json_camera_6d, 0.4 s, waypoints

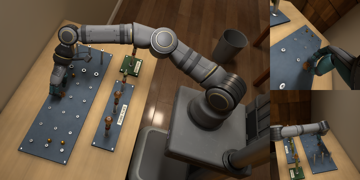R -281 -3 856, -16 52 84, -41 74 -54, 28, tips 13 19 104, 20 60 105, 6 59 105. Base. Camera 802, 16 -52 -84
{"arm": {"position": [-0.281, -0.003, 0.856], "rotation": [0.897, 0.431, -0.097, -0.412, 0.735, -0.539], "gripper": 0.028, "thumb": [0.013, 0.019, 0.104], "index": [0.020, 0.060, 0.105], "middle": [0.006, 0.059, 0.105]}, "base": [0.000, 0.000, 0.000]}

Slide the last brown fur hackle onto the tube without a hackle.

{"arm": {"position": [-0.286, 0.014, 0.880], "rotation": [0.897, 0.431, -0.097, -0.412, 0.735, -0.539], "gripper": 0.028, "thumb": [0.013, 0.018, 0.104], "index": [0.020, 0.060, 0.105], "middle": [0.006, 0.059, 0.105]}, "base": [0.000, 0.000, -0.001]}
